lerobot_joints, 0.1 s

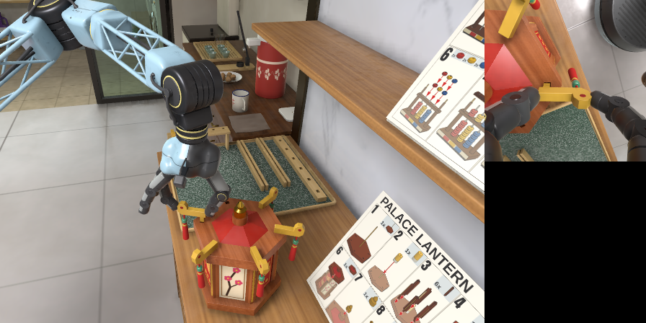R joints -21 66 -94 113 65 87 142, 516 -325 1014, -3 5 -100, -59 81 6, 57, tips 0 -42 176, 30 96 176, 0 38 177, -30 95 176. Torso joints 477. Base. Camera 174 -806 1533, 59 57 -57, 71 -70 3
{"j1.pos": -20.9, "j2.pos": 66.1, "j3.pos": -93.8, "j4.pos": 113.4, "j5.pos": 64.9, "j6.pos": 86.8, "j7.pos": 142.0, "grip.pos": 37, "thumb_x.pos": 0.0, "thumb_y.pos": -42.2, "thumb_z.pos": 175.6, "index_x.pos": 30.3, "index_y.pos": 95.5, "index_z.pos": 175.8, "middle_x.pos": 0.0, "middle_y.pos": 37.8, "middle_z.pos": 177.2, "ring_x.pos": -30.3, "ring_y.pos": 94.7, "ring_z.pos": 176.1, "t1.pos": 477.4, "forward.pos": 0.0, "left.pos": 0.0, "turn_left.pos": 0.0}

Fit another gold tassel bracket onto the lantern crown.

{"j1.pos": -20.8, "j2.pos": 66.2, "j3.pos": -93.4, "j4.pos": 113.6, "j5.pos": 65.2, "j6.pos": 86.5, "j7.pos": 141.9, "grip.pos": 28, "thumb_x.pos": 0.0, "thumb_y.pos": -11.2, "thumb_z.pos": 166.7, "index_x.pos": 30.3, "index_y.pos": 95.6, "index_z.pos": 175.8, "middle_x.pos": 0.0, "middle_y.pos": -4.4, "middle_z.pos": 162.2, "ring_x.pos": -30.3, "ring_y.pos": 94.9, "ring_z.pos": 176.1, "t1.pos": 477.4, "forward.pos": -0.1, "left.pos": 0.0, "turn_left.pos": 0.0}
